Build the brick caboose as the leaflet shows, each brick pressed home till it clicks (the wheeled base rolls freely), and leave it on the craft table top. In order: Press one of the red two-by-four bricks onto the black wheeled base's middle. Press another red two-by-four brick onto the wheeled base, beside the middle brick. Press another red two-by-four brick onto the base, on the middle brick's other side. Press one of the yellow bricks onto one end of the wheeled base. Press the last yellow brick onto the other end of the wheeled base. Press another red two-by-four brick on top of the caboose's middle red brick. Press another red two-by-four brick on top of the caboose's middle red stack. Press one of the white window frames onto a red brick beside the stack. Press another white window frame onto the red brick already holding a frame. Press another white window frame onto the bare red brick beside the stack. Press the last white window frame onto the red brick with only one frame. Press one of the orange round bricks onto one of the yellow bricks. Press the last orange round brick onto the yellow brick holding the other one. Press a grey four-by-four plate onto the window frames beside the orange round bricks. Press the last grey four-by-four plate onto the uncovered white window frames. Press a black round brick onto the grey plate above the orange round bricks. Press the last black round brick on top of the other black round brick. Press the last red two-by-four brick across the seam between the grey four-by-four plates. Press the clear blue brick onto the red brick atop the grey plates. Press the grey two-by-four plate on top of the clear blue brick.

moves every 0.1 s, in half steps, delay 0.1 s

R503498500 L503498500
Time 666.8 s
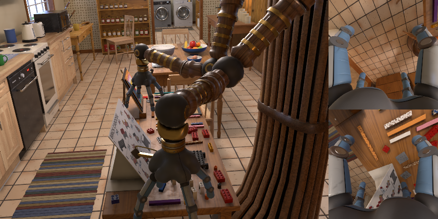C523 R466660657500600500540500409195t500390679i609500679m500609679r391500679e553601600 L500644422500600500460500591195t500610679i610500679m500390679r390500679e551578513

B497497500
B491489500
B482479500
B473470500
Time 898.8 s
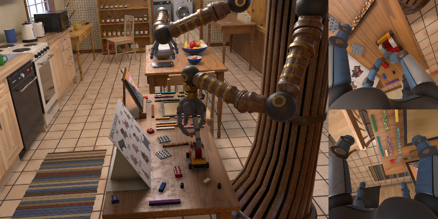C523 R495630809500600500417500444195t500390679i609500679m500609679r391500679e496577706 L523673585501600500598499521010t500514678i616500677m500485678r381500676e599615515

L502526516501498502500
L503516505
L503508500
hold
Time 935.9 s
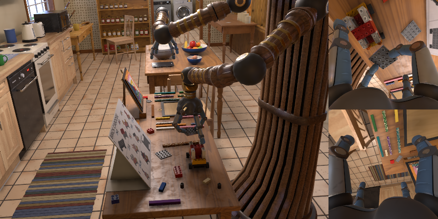C523 R495630809500600500417500444195t500390679i609500679m500609679r391500679e496577706 L524677593499600500406499467048t500533663i627500673m500466665r379500675e570573504

L523508449500532500500
L523512457502530499500
L517514466500524500500
L512514475500518500500
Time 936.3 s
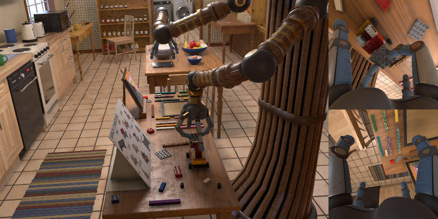C523 R495630809500600500417500444195t500390679i609500679m500609679r391500679e496577706 L528679584499600500401499487048t500533663i627500673m500466665r379500675e574570499

L508512487500512500500
L505508494500506500500
L503504498
hold
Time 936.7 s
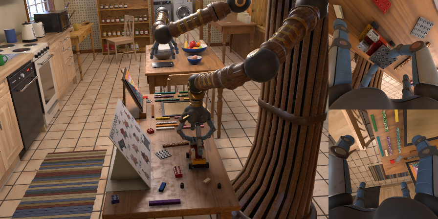C523 R495630809500600500417500444195t500390679i609500679m500609679r391500679e496577706 L529682581499600500400499495048t500533663i627500673m500466665r379500675e576570497

L502498499500500500500
hold
L503500500
L503502500500502497500
L503504500501502494500
L503504500
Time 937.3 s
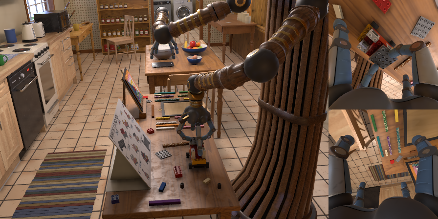C523 R495630809500600500417500444195t500390679i609500679m500609679r391500679e496577706 L529682581501600501400501496048t500533663i627500673m500466665r379500675e575570498

L503502500
L502502499
hold
L503502500
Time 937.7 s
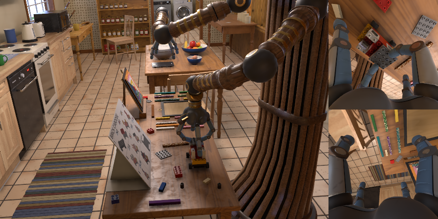C523 R495630809500600500417500444195t500390679i609500679m500609679r391500679e496577706 L529683582502600501400502496048t500533663i627500673m500466665r379500675e575570498

L503502500
hold
L503500498t500496498m500508495
hold
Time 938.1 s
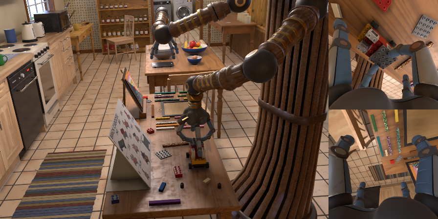C523 R495630809500600500417500444195t500390679i609500679m500609679r391500679e496577706 L529683582502600501400502496048t500533663i627500673m500466664r379500675e575570498

hold
hold
L502500499
hold
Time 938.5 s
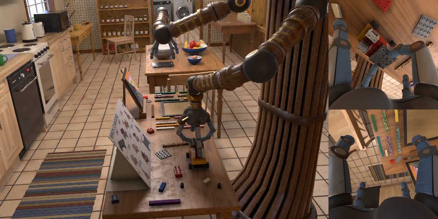C523 R495630809500600500417500444195t500390679i609500679m500609679r391500679e496577706 L529683582502600501400502496048t500534664i627500673m500466664r379500675e575570498

L502504499
L502506499
L502508499
L503510498
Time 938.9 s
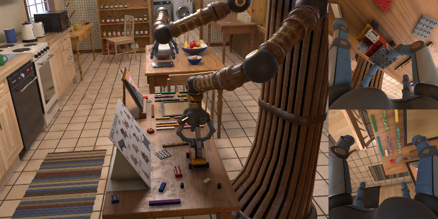C523 R495630809500600500417500444195t500390679i609500679m500609679r391500679e496577706 L529684582502600501400502496049t500533663i627500673m500465664r379500675e575571498

L503512498
L503514498
L504516499
L504518499t500497500
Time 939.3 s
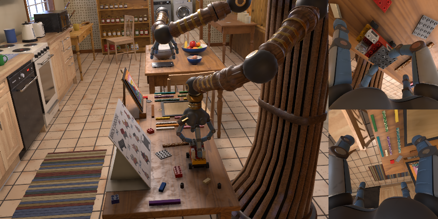C523 R495630809500600500417500444195t500390679i609500679m500609679r391500679e496577706 L529684582502600501400502496049t500533662i627500673m500465663r379500675e575571498

L503520498
L503522498
L505524497
L505526497
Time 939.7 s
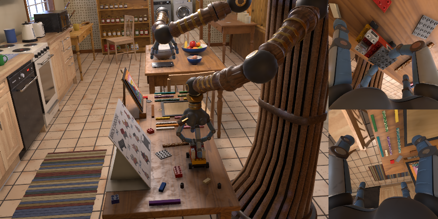C523 R495630809500600500417500444195t500390679i609500679m500609679r391500679e496577706 L529685582502600501400502496050t500533661i627500673m500464662r379500675e575572499

L505528497
L505530497
hold
L505526497
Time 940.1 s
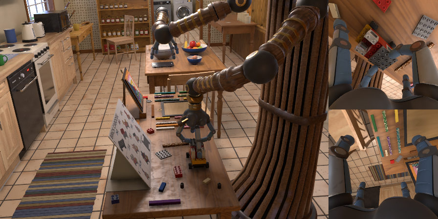C523 R495630809500600500417500444195t500390679i609500679m500609679r391500679e496577706 L529685582501600501400501496050t500533660i627500673m500463661r379500675e575572499

L505518497
L505510497
L505504497
L506498498
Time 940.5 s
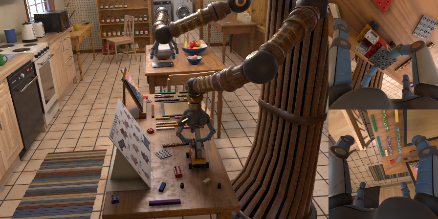C523 R495630809500600500417500444195t500390679i609500679m500609679r391500679e496577706 L529685582502600501400502496049t500533661i627500673m500464662r379500675e575571498

hold
hold
hold
Lt500496498
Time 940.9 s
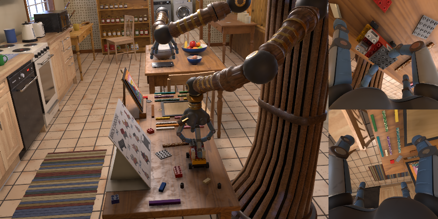C523 R495630809500600500417500444195t500390679i609500679m500609679r391500679e496577706 L529684582502600501400502496049t500533663i627500673m500465664r379500675e575571498

hold
L503500498
L502496499
L503492500t500497499i502500499m500506497
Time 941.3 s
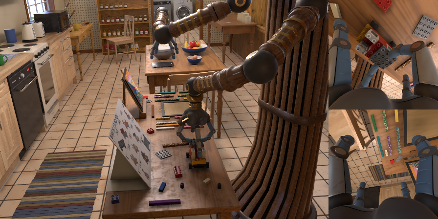C523 R495630809500600500417500444195t500390679i609500679m500609679r391500679e496577706 L529684581502600501400502496049t500533663i627500673m500465664r379500675e575571498

Lt500499499i501500500m500502499
Lt500501500m500499501
Lt500501501m500498502
Lt500503504m500497503
